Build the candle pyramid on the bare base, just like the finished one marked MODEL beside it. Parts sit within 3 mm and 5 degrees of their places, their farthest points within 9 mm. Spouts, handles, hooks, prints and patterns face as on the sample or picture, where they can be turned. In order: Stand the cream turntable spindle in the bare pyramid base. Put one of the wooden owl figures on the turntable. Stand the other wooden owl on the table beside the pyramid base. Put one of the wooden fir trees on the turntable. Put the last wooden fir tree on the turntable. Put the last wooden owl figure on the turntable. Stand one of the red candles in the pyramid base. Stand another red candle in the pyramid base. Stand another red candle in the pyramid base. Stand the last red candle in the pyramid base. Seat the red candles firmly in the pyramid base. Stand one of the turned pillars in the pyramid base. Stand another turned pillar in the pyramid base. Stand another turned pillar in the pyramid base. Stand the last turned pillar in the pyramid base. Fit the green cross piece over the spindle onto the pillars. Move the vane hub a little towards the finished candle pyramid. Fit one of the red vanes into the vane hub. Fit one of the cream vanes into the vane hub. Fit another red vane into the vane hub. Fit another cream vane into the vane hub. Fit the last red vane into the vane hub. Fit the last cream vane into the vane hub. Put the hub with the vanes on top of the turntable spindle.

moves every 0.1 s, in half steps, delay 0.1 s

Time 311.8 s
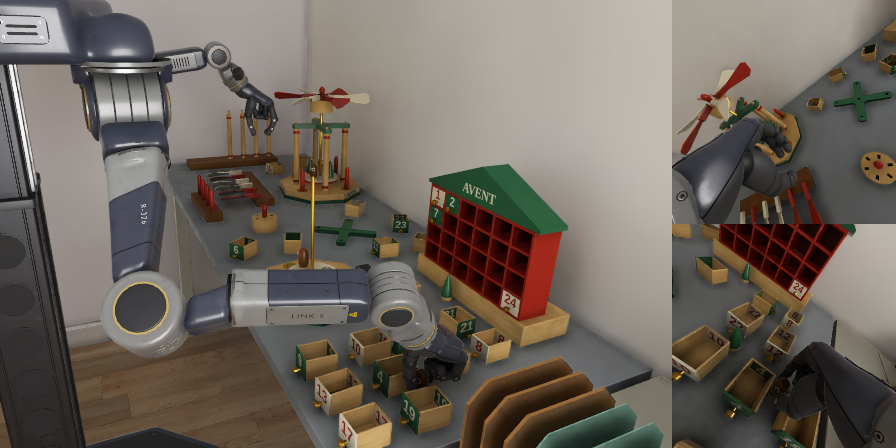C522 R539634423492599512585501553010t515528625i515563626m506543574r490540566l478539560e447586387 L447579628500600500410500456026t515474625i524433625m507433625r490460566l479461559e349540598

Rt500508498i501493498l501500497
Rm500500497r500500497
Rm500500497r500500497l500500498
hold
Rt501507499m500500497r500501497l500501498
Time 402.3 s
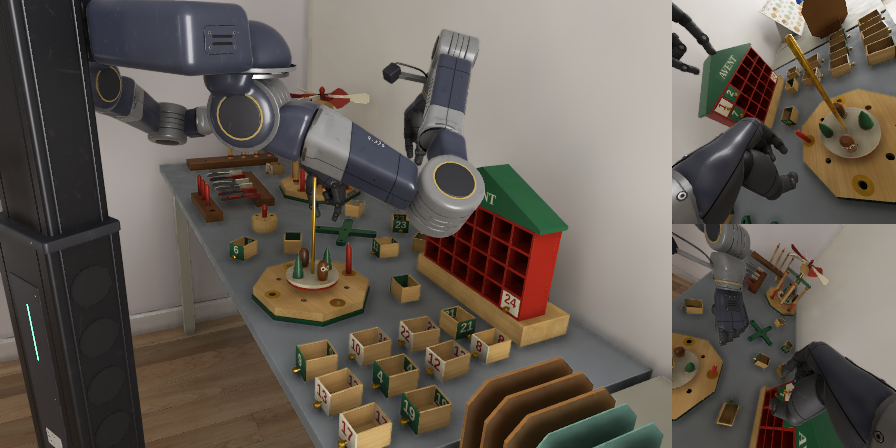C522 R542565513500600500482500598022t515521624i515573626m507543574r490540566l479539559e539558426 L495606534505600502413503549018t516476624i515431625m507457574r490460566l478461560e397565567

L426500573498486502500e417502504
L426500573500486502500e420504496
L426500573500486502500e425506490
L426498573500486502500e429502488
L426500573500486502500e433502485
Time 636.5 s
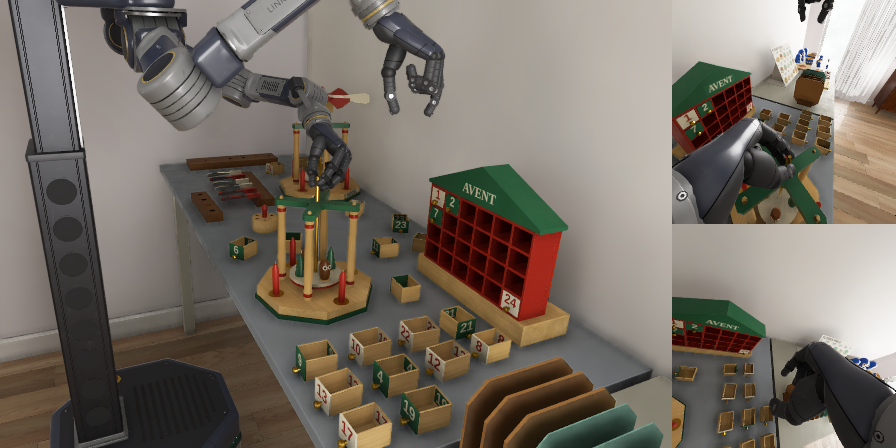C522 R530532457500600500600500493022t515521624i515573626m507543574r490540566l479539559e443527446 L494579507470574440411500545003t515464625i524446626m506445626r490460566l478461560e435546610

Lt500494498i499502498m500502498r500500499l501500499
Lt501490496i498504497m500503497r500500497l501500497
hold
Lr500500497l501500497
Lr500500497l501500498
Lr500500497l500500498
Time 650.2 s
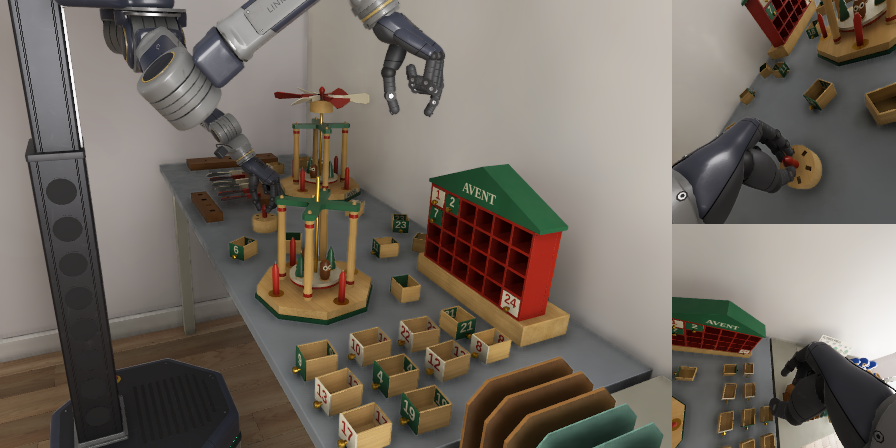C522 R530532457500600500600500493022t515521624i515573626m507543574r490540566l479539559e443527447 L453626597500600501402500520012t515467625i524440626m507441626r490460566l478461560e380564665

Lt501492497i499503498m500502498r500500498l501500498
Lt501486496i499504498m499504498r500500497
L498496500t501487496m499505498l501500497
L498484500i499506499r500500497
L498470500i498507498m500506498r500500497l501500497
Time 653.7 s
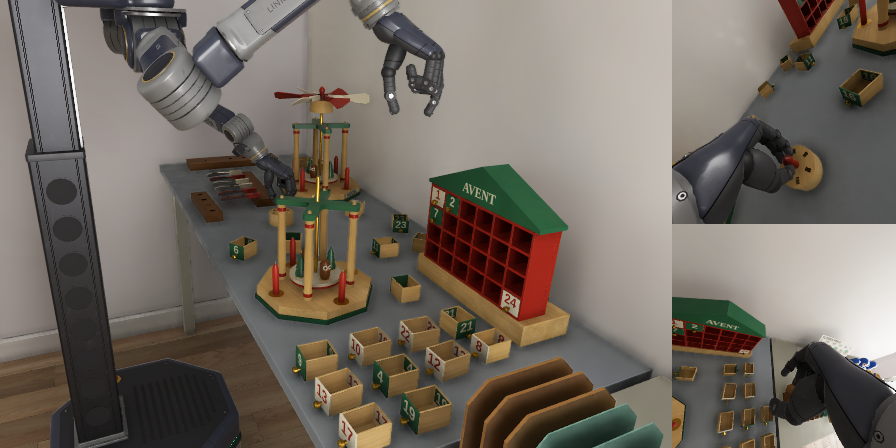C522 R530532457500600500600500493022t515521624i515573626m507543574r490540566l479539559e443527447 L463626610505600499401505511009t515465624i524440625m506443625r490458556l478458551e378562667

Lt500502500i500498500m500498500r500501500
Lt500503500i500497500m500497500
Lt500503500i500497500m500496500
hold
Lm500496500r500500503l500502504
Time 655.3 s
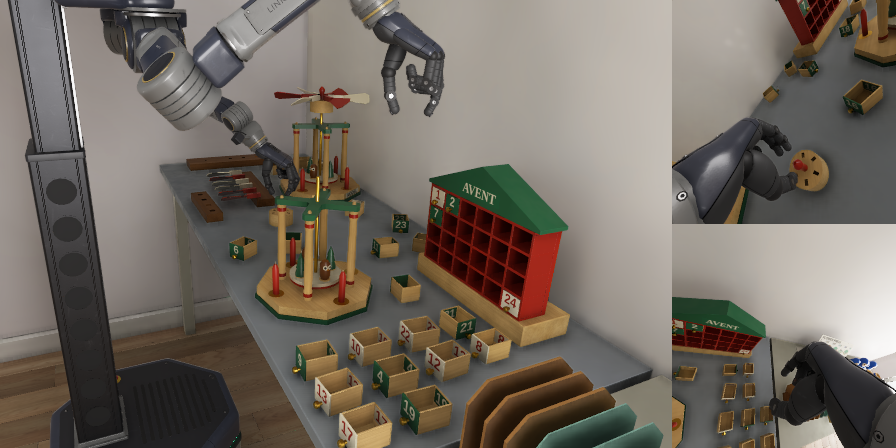C522 R530532457500600500600500493022t515521624i515573626m507543574r490540566l479539559e443527447 L463618610505600499401505511032t514476624i524430625m506429625r490459566l479460559e379558669

L496444502502508500500i500505500m500504500
L496418502502512500500t500497500i500505500m500505500
L498402502500516502500t500497500e523424534
L498394502500516502500e523414534
L496392502500516500500t500500501m501500500e516418527
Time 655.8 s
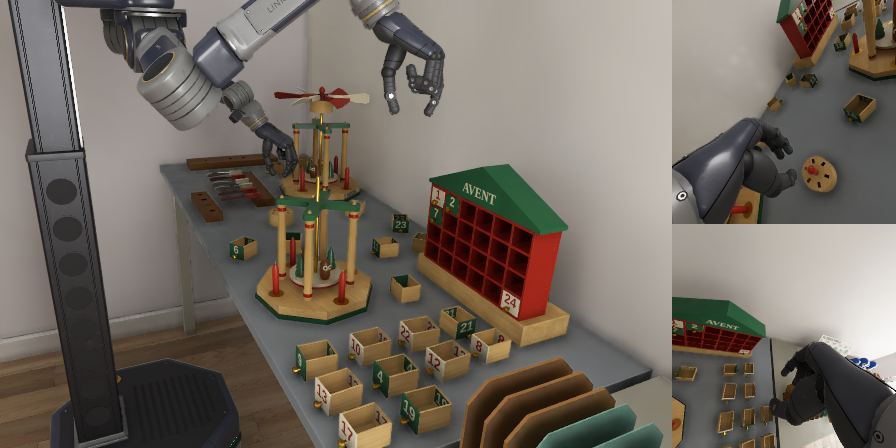C522 R530532457500600500600500493022t515521624i515573626m507543574r490540566l479539559e443527447 L463601610505600500402504520020t515472624i524437625m506436625r490460566l479461560e382547675

L496392502500516500500t500497499i499502499m500502499l500500499e510420523
L496394504500516502500t500498500i499500500m500501500l501500500e509420517
L496394502500516502500t500497500i499501500e507426511
L496394502500516502500t500494498i500503499m500503499r500500498l500499498e503430508
L496394504500518502500t500501500i501500500m500499500r500501500l500499500
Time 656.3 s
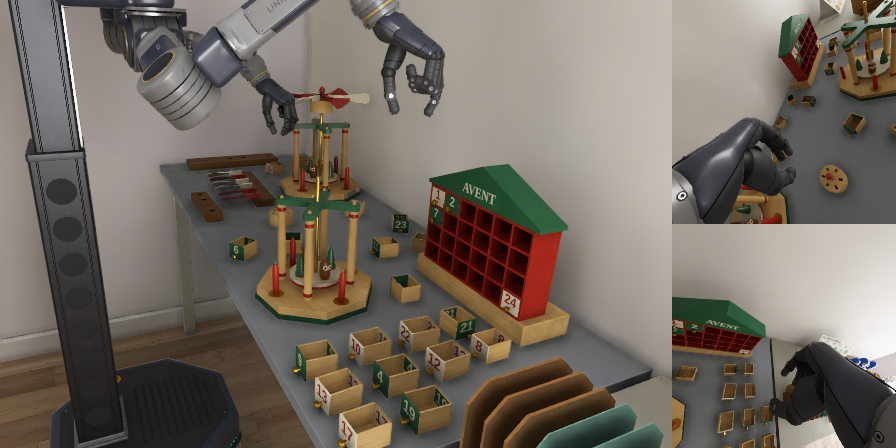C522 R530532457500600500600500493022t515521624i515573626m507543574r490540566l479539559e443527447 L463572611504600500406504534016t515469624i523438625m506438625r490460566l479461559e385525681

L491394509500518500500t500502500r500500501l500500501
L480402527500518500500i500497501m500498501r500500501
L468418548500520502500t500501501
Re500500500 L455444567500522502500e437504511
L444470582500520502500e421522510
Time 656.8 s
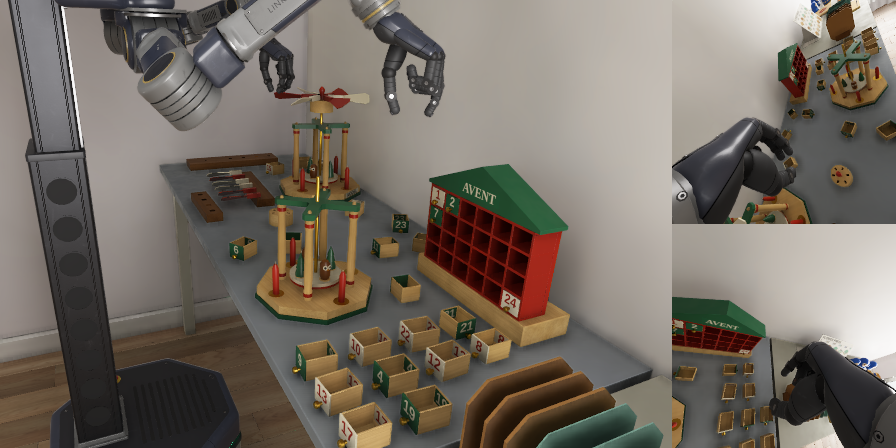C522 R530532457500600500600500493022t515521624i515573626m507543574r490540566l479539559e443527447 L459545616503600500414503550017t515469624i524438625m506437625r490460566l479461560e380514683

L439492588500518502500e419536504
L441510588502518502500
L448540578502520502500
L457566565502522502500
L473586542502520500500e463560485
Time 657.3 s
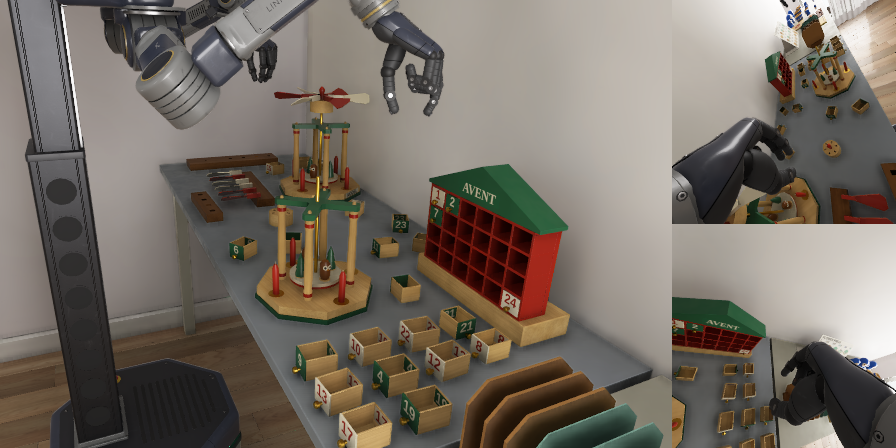C522 R530532457500600500600500493022t515521624i515573626m507543574r490540566l479539559e443527446 L444544639502600500424502565017t515469624i523437625m506437625r490460566l479461560e359525683

L484598521502518500500e475554484
L491604507502518500500e487560481
L496606502502518500500e496558480
L496606502502516500500e496550480
L496604502502516500500e498546480
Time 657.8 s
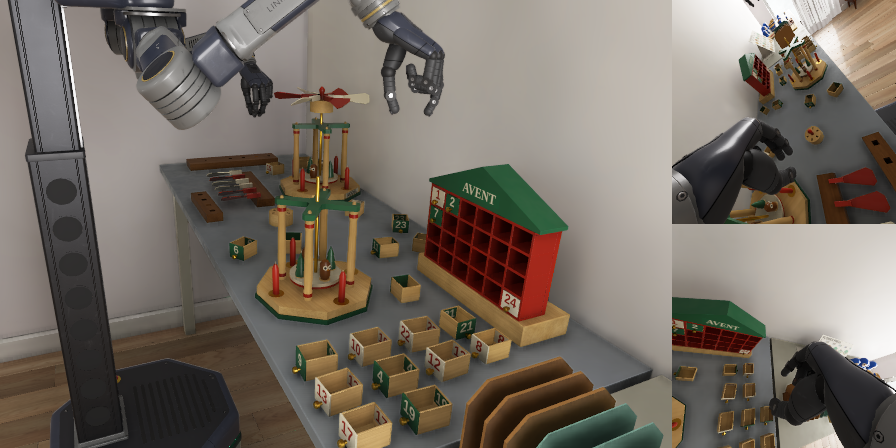C522 R530532457500600500600500493022t515521624i515573626m507543574r490540566l479539559e443527446 L440571645502600501438501578017t515469624i523437625m506437625r490460566l479461560e352542678

L496604502502516500500e502544480
L498606502502516500500e504542480
L496606504502516500500e506540478
L496604502500516500500e510538479
L496600502500516498500e514534481
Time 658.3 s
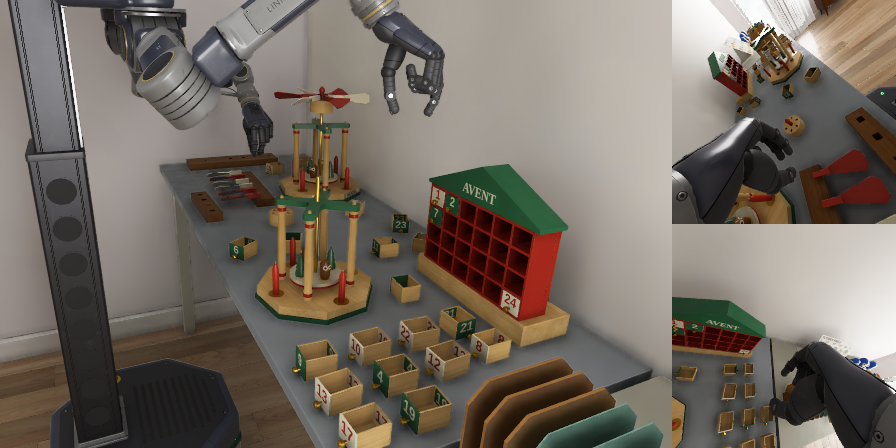C522 R530532457500600500600500493022t515521624i515573626m507543574r490540566l479539559e443527446 L440601646502600502450499587017t515469624i523437625m506437625r490460566l479461560e352554672

L498596502502516498500e515530483
L496576502502512500500
L496550502502508500500
L498524502
hold
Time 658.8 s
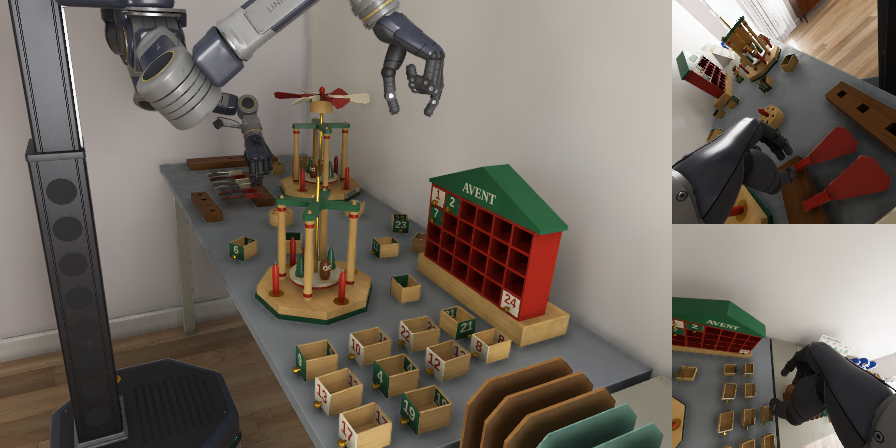C522 R530532457500600500600500493022t515521624i515573626m507543574r490540566l479539559e443527446 L439624646502600502462498592017t515469624i523437625m506437625r490460566l479461560e356561667

hold
hold
hold
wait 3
L500514500498500500500
L502528502
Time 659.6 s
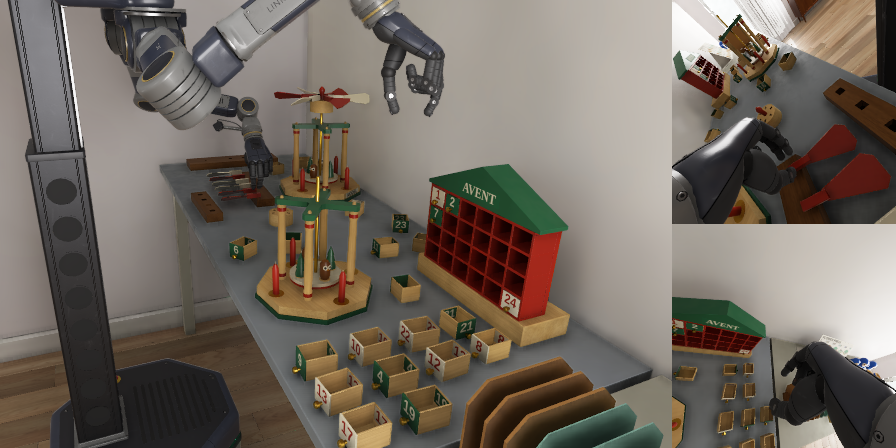C522 R530532457500600500600500493022t515521624i515573626m507543574r490540566l479539559e443527446 L439625646502600503462498592017t515469624i523437625m506437625r490460566l479461560e356562667

L502532500
L500528500t500495500i500505500m500504500
L498516500m500505500
L498506502t500495500i500506500m500505500
Lt500499500i500504500m500505500
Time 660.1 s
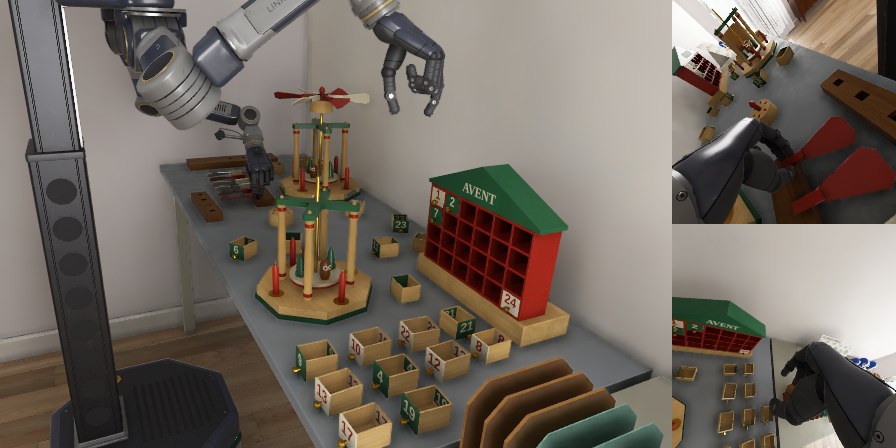C522 R530532457500600500600500493022t515521624i515573626m507543574r490540566l479539559e443527446 L440632646502600502462499592011t515466625i524441626m506440625r490460566l479461560e358564665

L498500500t500497499i500502499m500501499
Lt501491497i499504498m500503498r500500498l500500498
Lt501485495i499506497m500505497r500500497
Lt501484494i499507497m500506497r500500497l501500497
Lt501486495r500500497l501499497
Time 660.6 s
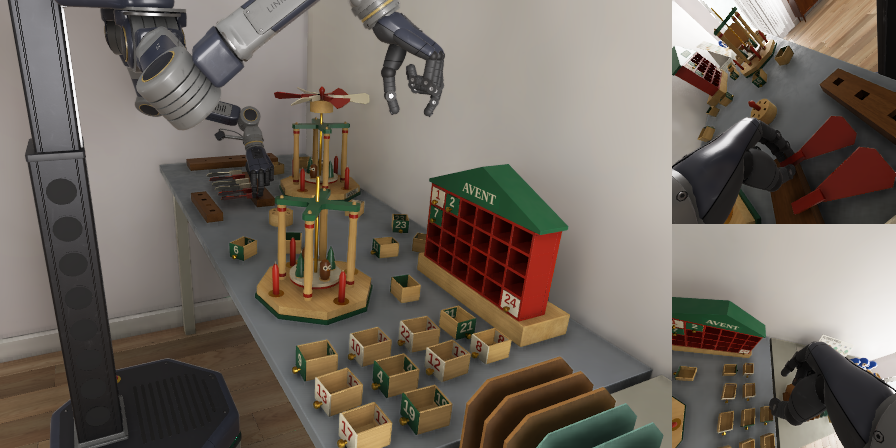C522 R530532457500600500600500493022t515521624i515573626m507543574r490540566l479539559e443527446 L440632646502600502462499592008t515465624i524442625m506442625r490460564l479461558e358565665

Lm499507497r500500497
Lr500500497l501500498
L496496500i498507498r500500497l500500498
L496482500
L498466500t502486496r500499497l500500498e497484512
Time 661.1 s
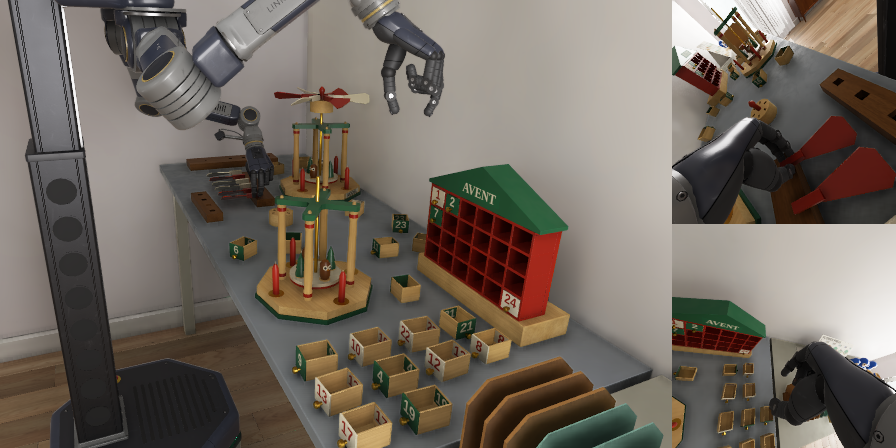C522 R530532457500600500600500493022t515521624i515573626m507543574r490540566l479539559e443527446 L440632646502600502462499592007t515464624i524442625m506442625r490460560l479460555e358564665

L498460502e497482514
L498466502l500499498e497486510
L498480500e500494506
Li499508497r499499499e502498502
hold
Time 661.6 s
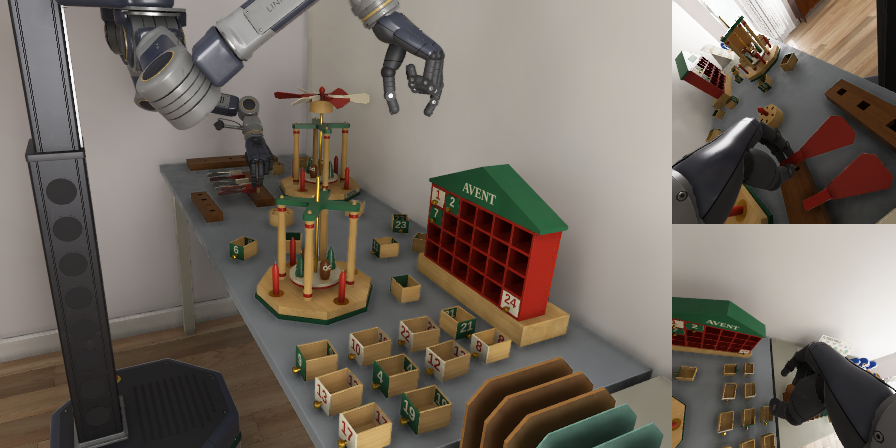C522 R530532457500600500600500493022t515521624i515573626m507543574r490540566l479539559e443527446 L440624646502600502462499592007t515464624i524442626m506442625r490459557l478459552e357561668

Lm500506497r500499499l500499499
hold
hold
L485486487
L470470470498498498500
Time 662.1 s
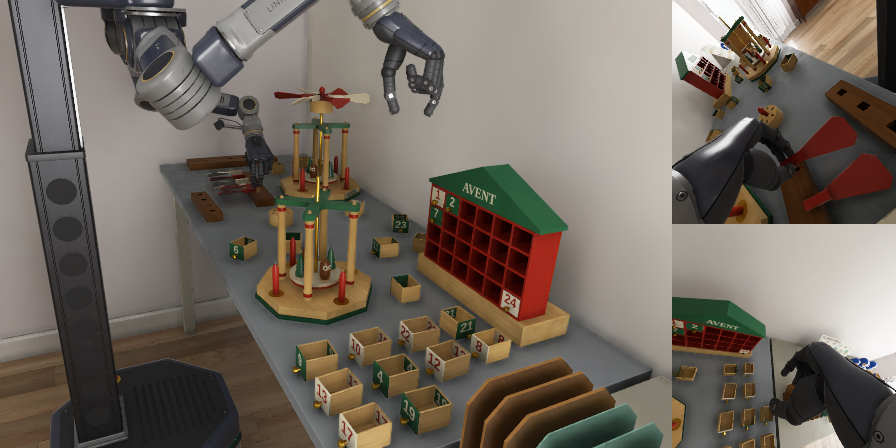C522 R530532457500600500600500493022t515521624i515573626m507543574r490540566l479539559e443527446 L440624646502600502462499592007t515464624i524443625m507442625r490458556l478458551e357561668

L455458456498496500500
L450450446500494500500e448490492
L457452432500492500500e456492493
L472458422498490502500e475500490
L495472413496488502500e501512490
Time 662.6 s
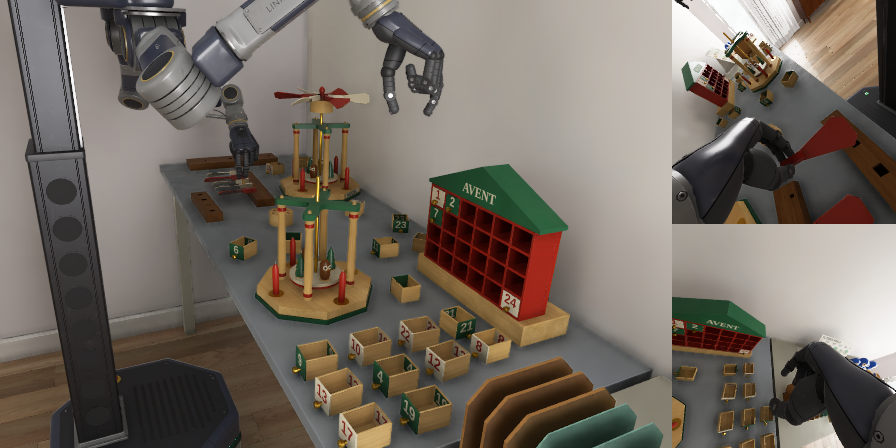C522 R530532457500600500600500493022t515521624i515573626m507543574r490540566l479539559e443527446 L430613633503600502458500591007t515464624i524443625m507442625r490458556l478458551e344560665

L517486411496486502500
L535500414496486502500
L550512426496486500500
L564528445498488500500
L573540464498490500500
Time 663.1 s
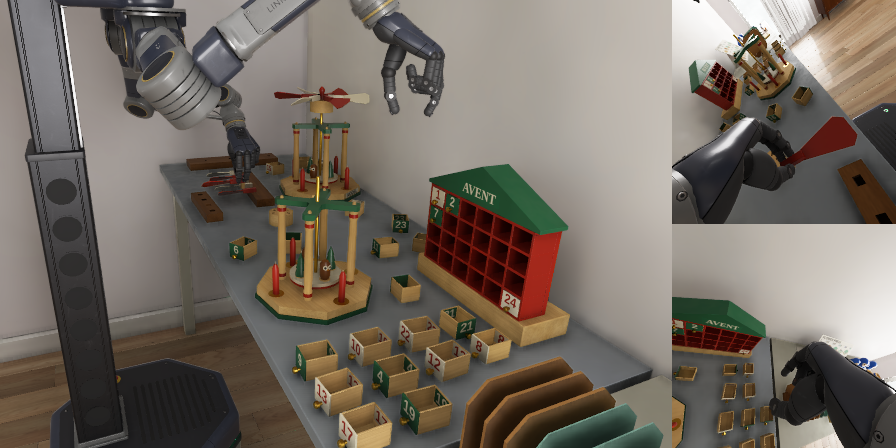C522 R530532457500600500600500493022t515521624i515573626m507543574r490540566l479539559e443527447 L436610610501600499447501585007t515464624i524443625m507442625r490458556l478458551e353567662

L574546482498492500500
L569546495500494498500
L554538500500496498500
L536526503
L516512503
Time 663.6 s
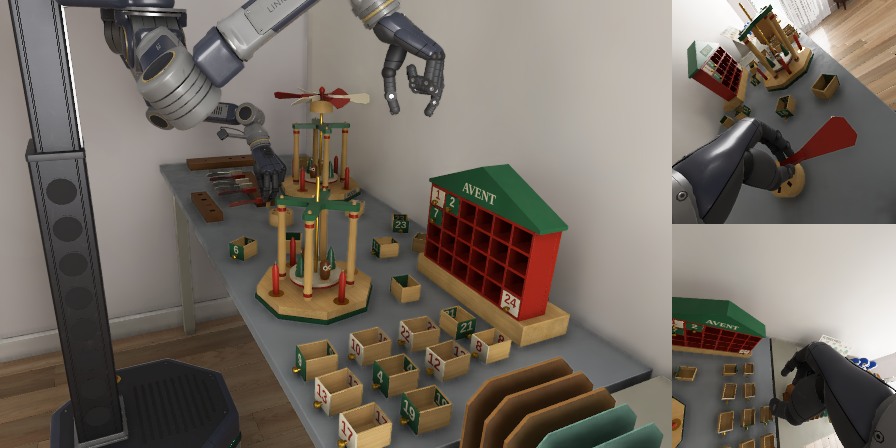C522 R531532457500600500600500493022t515521624i515573626m507543574r490540566l479539559e443527446 L455622604500600498441502581007t515464624i524443625m507442625r490458556l478458551e370573657

hold
hold
L498500502
hold
L500500502500498500500
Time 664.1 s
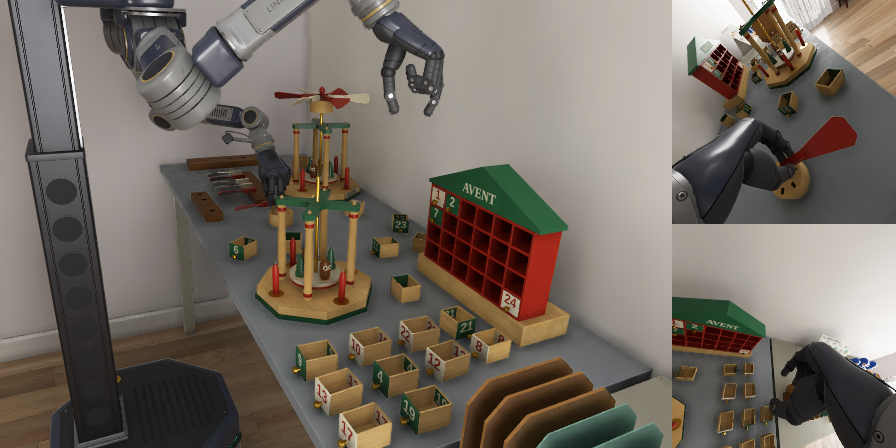C522 R530532457500600500600500493022t515521624i515573626m507543574r490540566l479539559e443527446 L457624605501600498441502581007t515464624i524443625m507442625r490458556l478458551e372573657

L500502502498496500500
L500504502t503486495r499499500
L498506502
L498508502
L498510502
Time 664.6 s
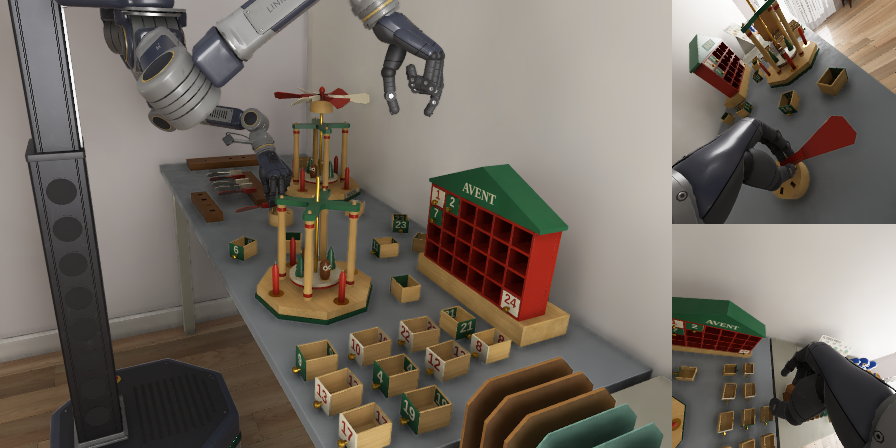C522 R530532457500600500600500493022t515521624i515573626m507543574r490540566l479539559e443527446 L458625605501600497440503580007t516464624i524442625m507442625r490457556l478458551e372574656

L498508500
hold
hold
hold
L498506502500500502500t503479491i497511495m499509496
L500512504t503473488i497514494m499512495
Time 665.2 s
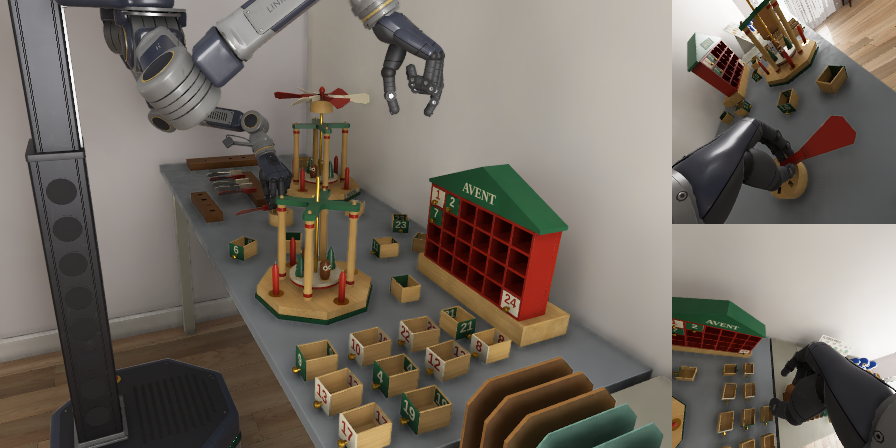C522 R530532457500600500600500493022t515521624i515573626m507543574r490540566l479539559e443527446 L458626605501600498440503580007t516464624i524442625m507442625r489457556l478458551e372574656

L500514506498500504500
L500512506i497515494m499512494
L498508504498500502500
L498504502
hold
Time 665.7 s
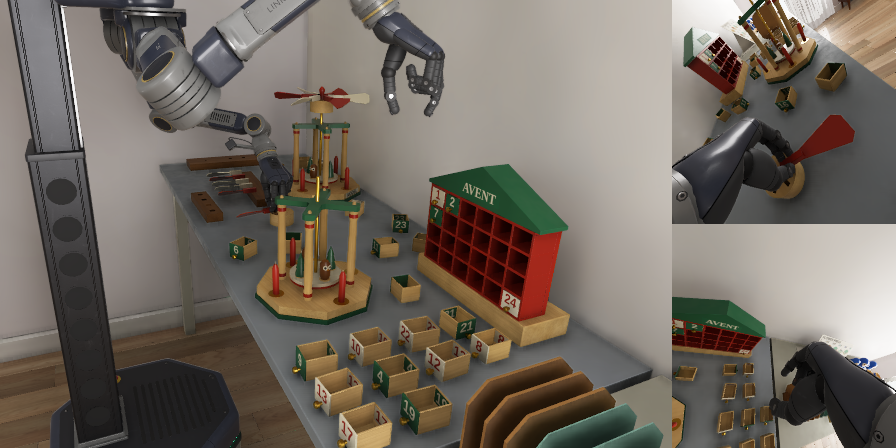C522 R530532457500600500600500493022t515521624i515573626m507543574r490540566l479539559e443527446 L458629605498600496439502580006t516463624i523442625m506442625r489457556l478458551e373574655

hold
hold
L498500500
Lt502480492i499512496m500509496
L500500502t501493498i500504499m500503499
Lt500501500i500499500m500499500
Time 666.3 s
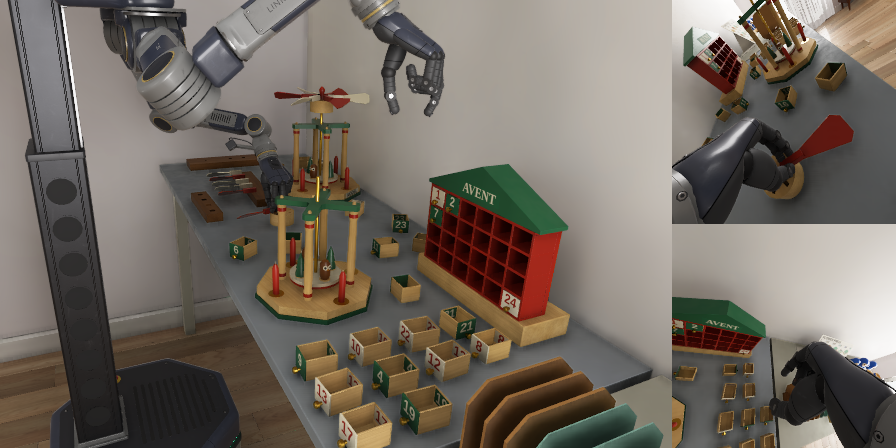C522 R530532457500600500600500493022t515521624i515573626m507543574r490540566l479539559e443527446 L458629606498600496439502580006t516463624i524442625m506442625r489457556l478458551e373574655

Lt500502500i499498500m499498500
Lt500503500i499497500m500497500
Li499497500
L498498500
Lt500502500i500499500r500501504l500501501
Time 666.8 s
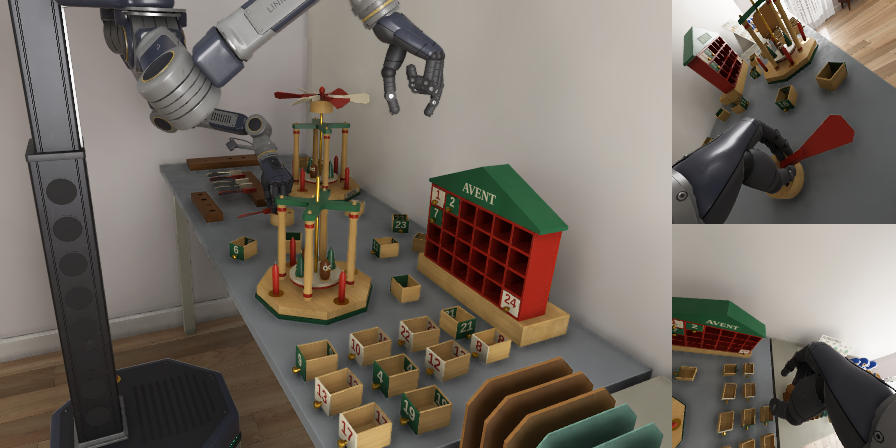C522 R530532457500600500600500493022t515521624i515573626m507543574r490540566l479539559e443527446 L458629606498600496439502580014t516467624i523438626m506439625r489457556l478458551e373574655

L496496500i501500500m500499500l501502505
L496482502498500500500t499501500r501503504l500501504
L496468506494500500500r500501505l501502504
L491476511486500503500r500501505l501501504
L487492517479500506500r500500504l501501504e490496505
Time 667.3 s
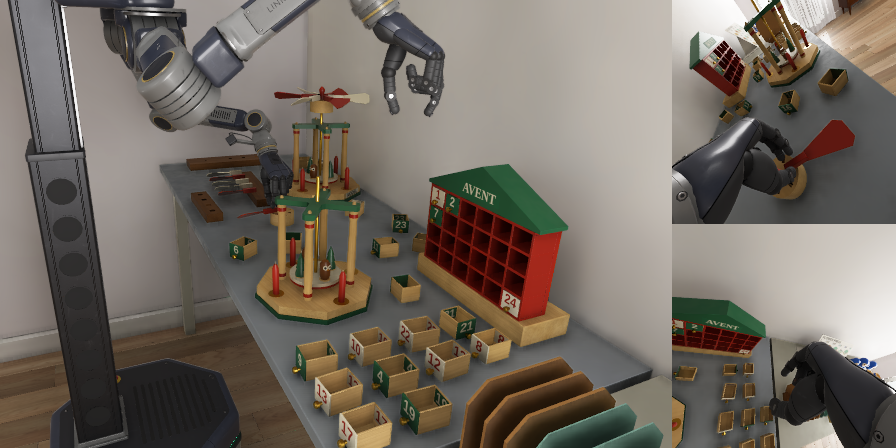C522 R530532457500600500600500493022t515521624i515573626m507543574r490540566l479539559e443527446 L458625606498600492439505579016t515469624i524438626m506438625r490460562l478461556e372574656

L487498517481500507500l500500502
L489498513486502505500r500500501l500500501
L494500506492502501500r500500501l500500501
L498500502496500500500
hold
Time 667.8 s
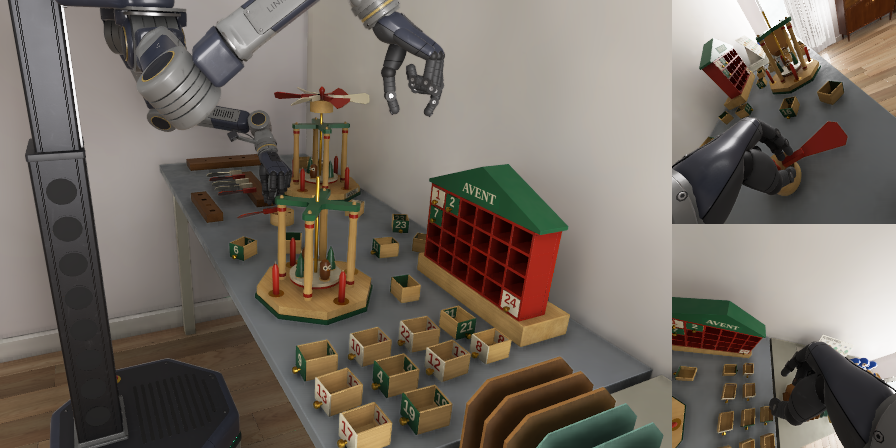C522 R530532457500600500600500493022t515521624i515573626m507543574r490540566l479539559e443527446 L456624609494598480440513579016t515469624i524438626m506438625r490460566l479461559e370574656

hold
L496508502502500500500
L494518502
L494520500502500500500
L494518500
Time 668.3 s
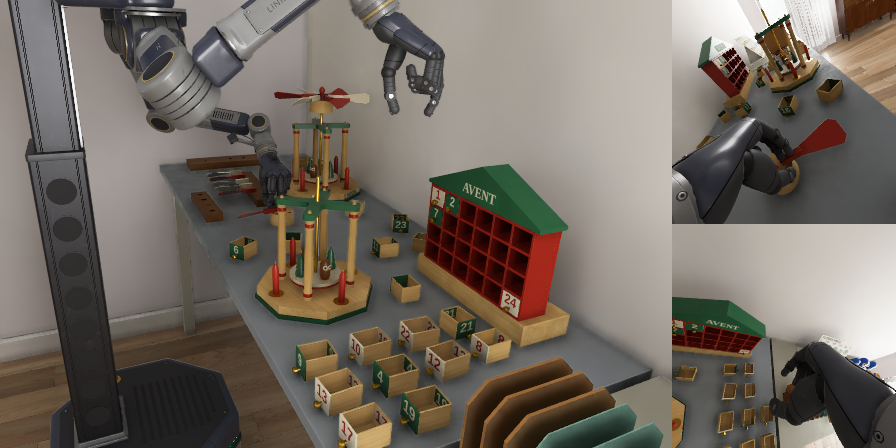C522 R530532457500600500600500493022t515521624i515573626m507543574r490540566l479539559e443527446 L455627609494598480439512579016t515469624i524438626m506438625r490460566l478461560e370574656

L492520499m500499501
L492524501
L492524501m501497504
hold
Lm501496505
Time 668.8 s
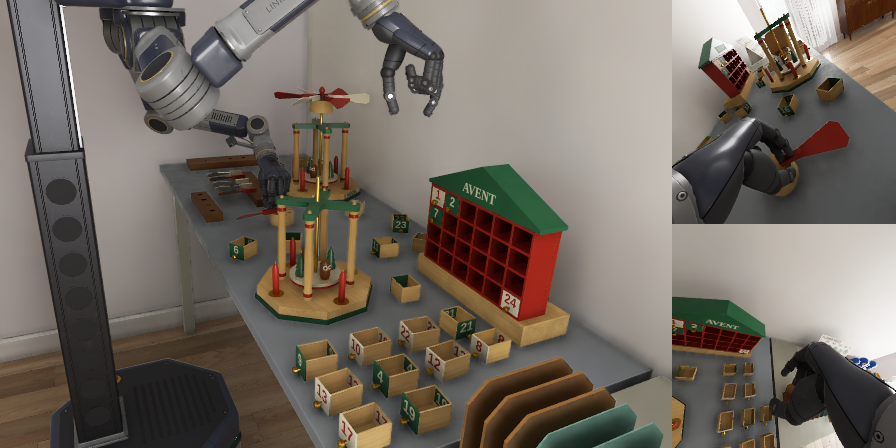C522 R530532456500600500600500493022t515521624i515573626m507543574r490540566l479539559e443527446 L455628608496598479439514578015t515469624i524438625m506440622r490460566l478461560e369575654

Li500499500m500495506
L490522503m500494506
L492514503m500494507
L496496504m501493507
L500484504m501493506
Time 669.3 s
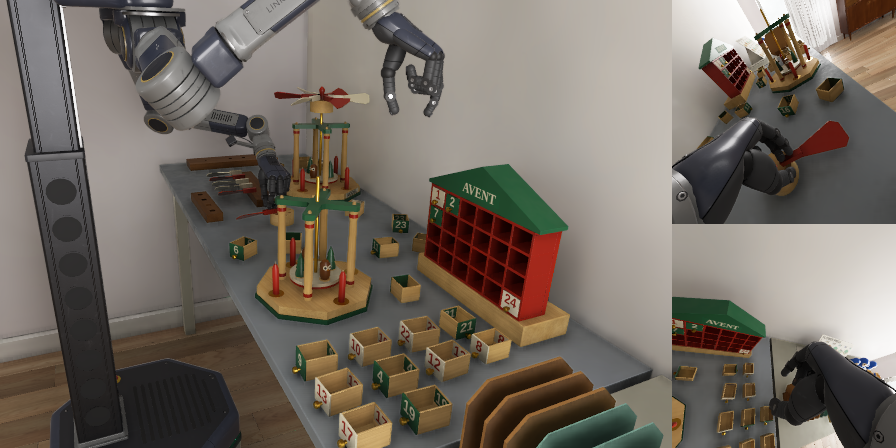C522 R530532457500600500600500493022t515521624i515573626m507543574r490540566l479539559e443527447 L455627608496598480440513579015t515469624i524437625m506439625r490460566l478461560e369575654

L500476500
L498474498m500500499
Lm499503497
Lm499504496
hold
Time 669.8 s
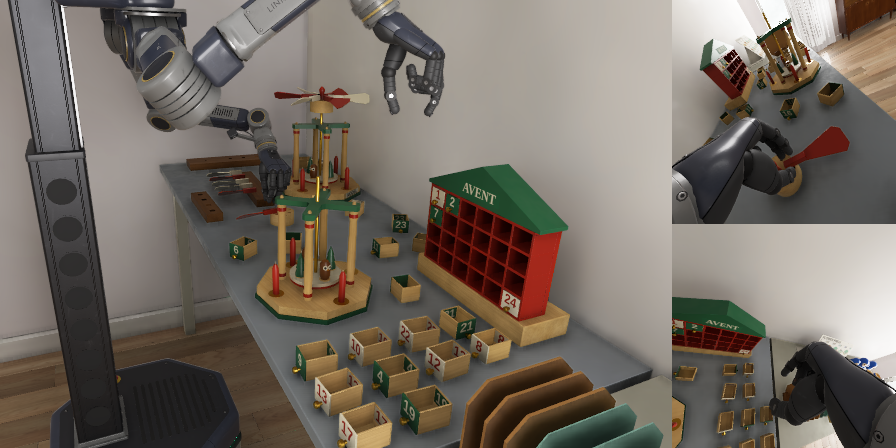C522 R530532457500600500600500493022t515521624i515573626m507543574r490540566l479539559e443527446 L455623608494598481440512579017t515469624i524437625m506436627r490460566l478461560e370574656

Lm500501499
L486492505e491494509
L465478509502502500500
L441464513502504498500
L422454520504506498500
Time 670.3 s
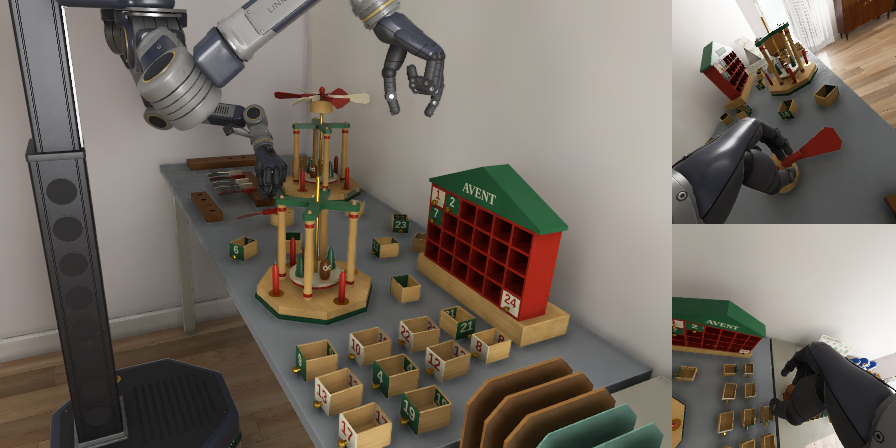C522 R531532457500600500600500493022t515521624i515573626m507543574r490540566l479539559e443527446 L451620610494598481440511580016t515469624i524437625m506437625r490460566l478461560e367573658

L415452532504506498500
L416456548506508498500
L423466562508510497500e431464513
L434478577508512497500
L445490590508512497500
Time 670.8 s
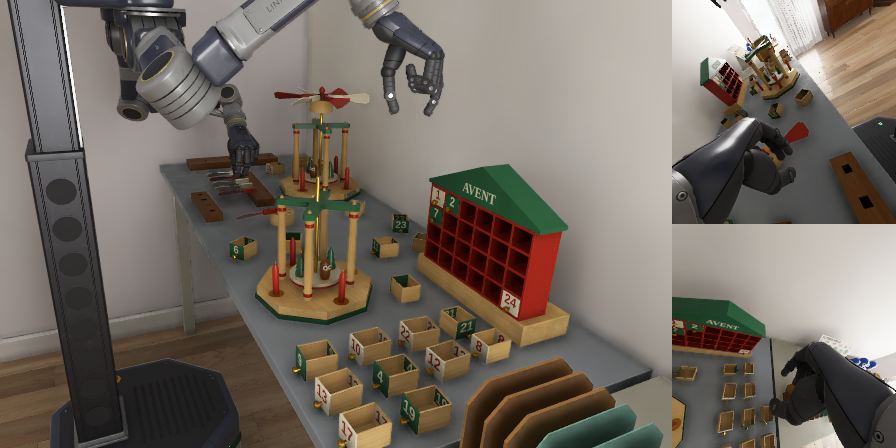C522 R530532457500600500600500493022t515521624i515573626m507543574r490540566l479539559e443527446 L430609622496599488446508584016t515469624i524437625m506437625r490460566l478461560e346567659

L454498597508512497500
L464504598508512497500
L474514598508512497500
L490528598506510496500e510482521
L509540593506508496500e530486526
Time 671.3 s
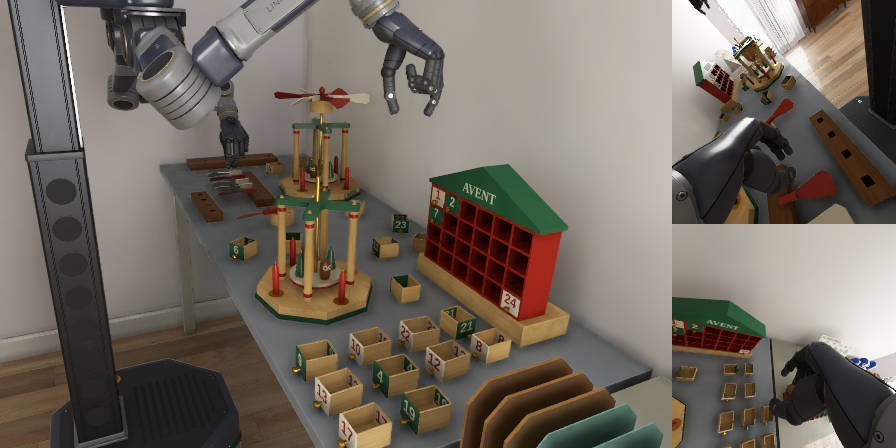C522 R530532457500600500600500493022t515521624i515573626m507543574r490540566l479539559e443527447 L420610649499600496456503590016t515469624i524437625m506437625r490460566l478461560e337560662

L526548584506508496500e546494526
L534554575506506496500e558500525
L533548561504504496500e557500518
L527536542504504498500
L514522523
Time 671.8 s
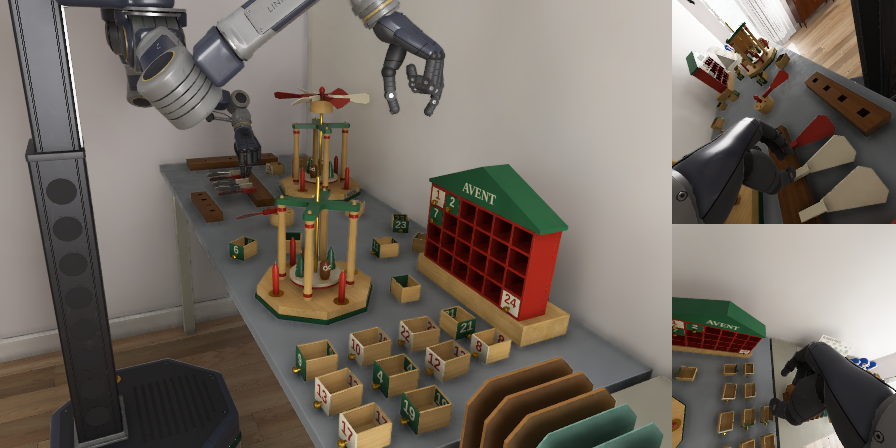C522 R531532457500600500600500493022t515521624i515573626m507543574r490540566l479539559e443527446 L428623670502600499462501592016t515469624i524437625m506437625r490460566l478461560e350559668

L503508510
hold
hold
L498500500
L498508500500500498500
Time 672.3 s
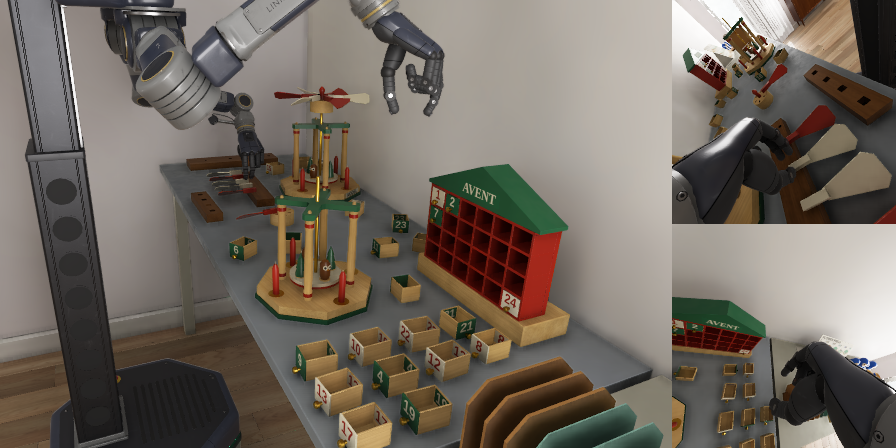C522 R530532457500600500600500493022t515521624i515573626m507543574r490540566l479539559e443527446 L429625672502600500462500593016t515469624i524437625m506437625r490460566l478461560e354558669

L498522498
L498530498
L498530498502500498500
L498522500t500496500i500505500m500505500
L498510500
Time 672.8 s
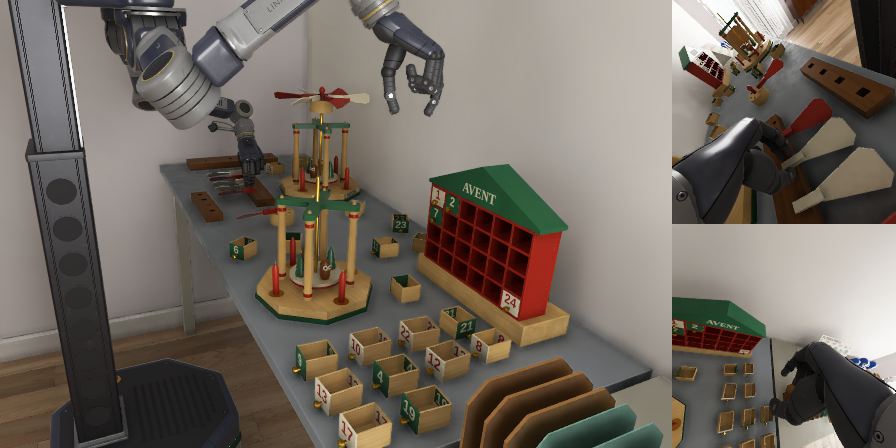C522 R530532457500600500600500493022t515521624i515573626m507543574r490540566l479539559e443527446 L429631672503600501462500593016t515469624i524437625m506437625r490460566l478461560e354561667

L500504500t500496500i500505500m500505500
Li500505500m500505500
Lt500496499i499502499m500502499r500500499
Lt501490497i499504498m500504497r500500497l501499498
Lt502485495i499506497m500506496
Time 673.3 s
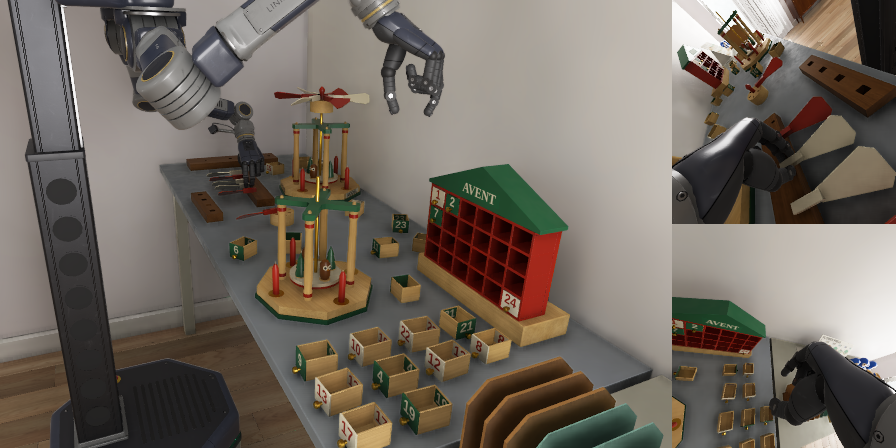C522 R530532457500600500600500493022t515521624i515573626m507543574r490540566l479539559e443527446 L430632672503600501462500593009t515466625i524442626m506442626r490460566l479461560e355562667

Lr500500497l501500497
Lm499507497r500500497l501500497
Li498507498
Lr500500497l500500498
L498488500r500500497l500500498
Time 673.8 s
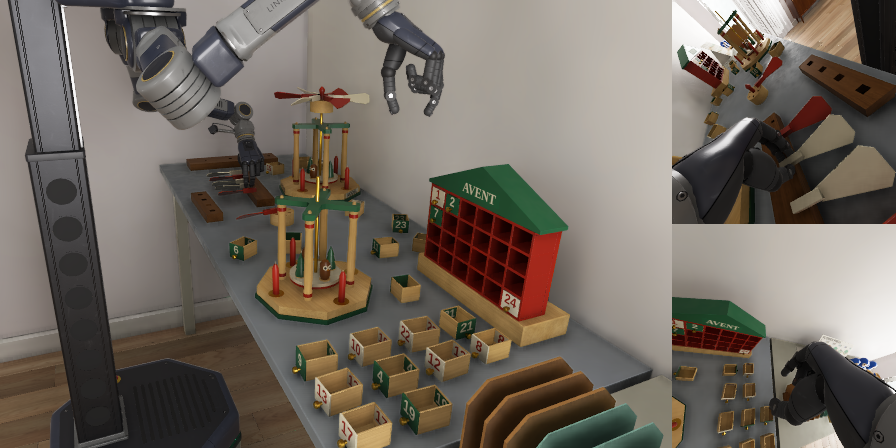C522 R530532457500600500600500493022t515521624i515573626m507543574r490540566l479539559e443527446 L430632672503600501462500593007t515464624i524442625m506442625r490460561l479460555e355562667

L498472500
L498462500t501487495r500499497l500499498
L498462500e491484511
L498472500
Lt501487496r499499499l500499498
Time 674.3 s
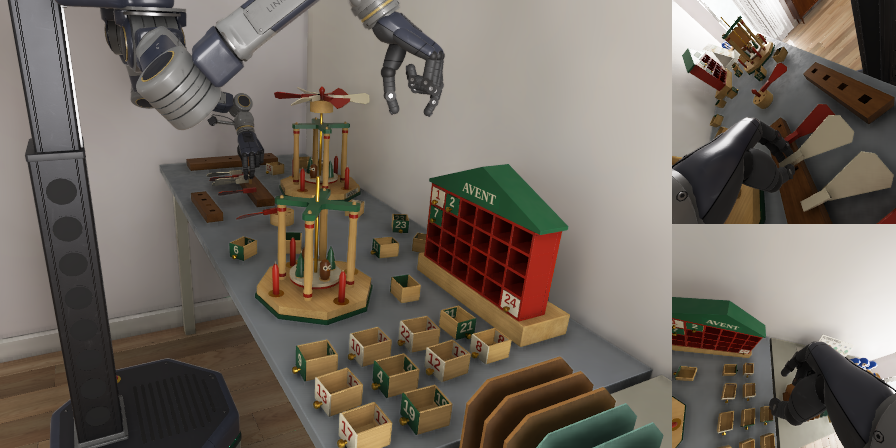C522 R530532457500600500600500493022t515521624i515573626m507543574r490540566l479539559e443527446 L430625672504600502462500593007t515464624i523442625m506442625r490459557l479460553e353559668

hold
hold
Lm500506498r500498499
hold
hold
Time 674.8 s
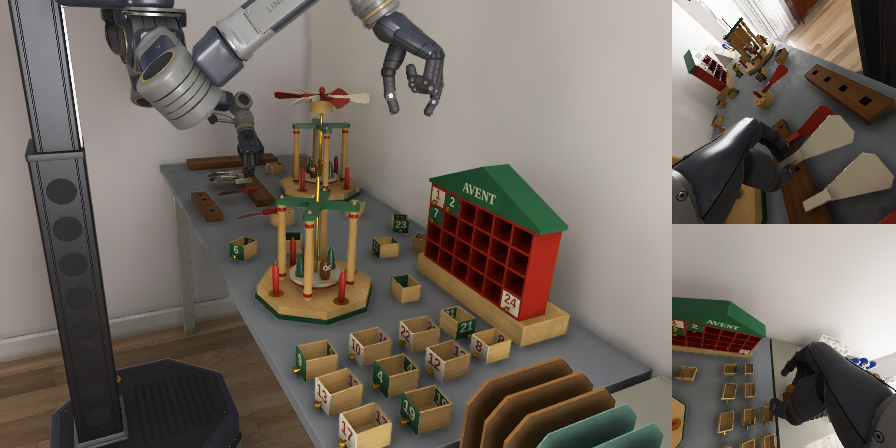C522 R530532457500600500600500493022t515521624i515573626m507543574r490540566l479539559e443527446 L430624672503600501462500593007t515464624i523442625m506442625r490458556l478459551e352559669

L498500500
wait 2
L495476510498494500500
L495452518496488498500
L505434512496480496500
L518430495496472496500e478488502
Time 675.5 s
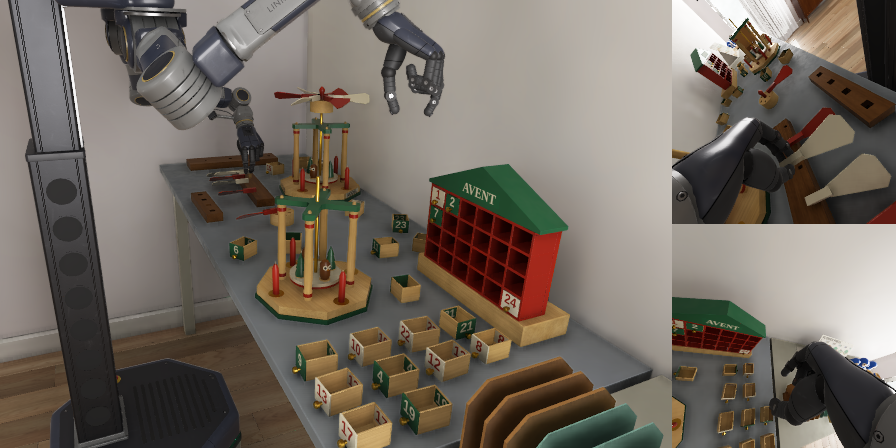C522 R530532457500600500600500493022t515521624i515573626m507543574r490540566l479539559e443527446 L429619674504600500458501591007t515464624i523442625m506442625r490457556l478459551e351557669

L538448471496466496500e486498497
L552474446498466498500e499512492
L562496431498466500500e511520489
L564506425498468500500e519522489
L564508423498468500500
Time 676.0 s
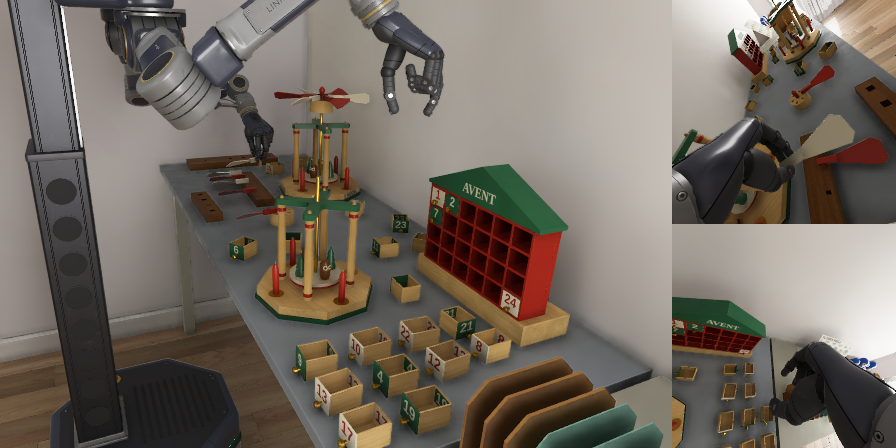C522 R530532457500600500600500493022t515521624i515573626m507543574r490540566l479539559e443527446 L441608664506600500433504574007t515464624i523442625m506442625r490457556l478459551e349558668

L564508423498468500500
L564508423498468500500
L562510423498468500500
L562510423498468500500
L562508423498468500500e562522483
